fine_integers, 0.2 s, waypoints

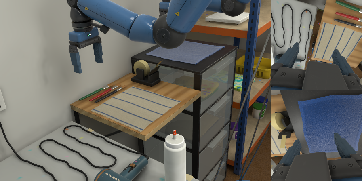R 562 -244 218, 0 0 -100, 0 -100 0, 94. L 576 286 218, 0 0 -100, 0 -100 0, 94. Base. Camera -145 942 579, 56 -70 -44, -80 -59 -7
56236,-24378,21823,-31414,2,15,9400,57622,28635,21844,-31412,-1,17,9400,0,0,0

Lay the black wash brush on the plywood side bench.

56198,-24357,21846,-31420,9,4,9400,57597,28659,21854,-31413,-4,0,9400,1464,285,-64
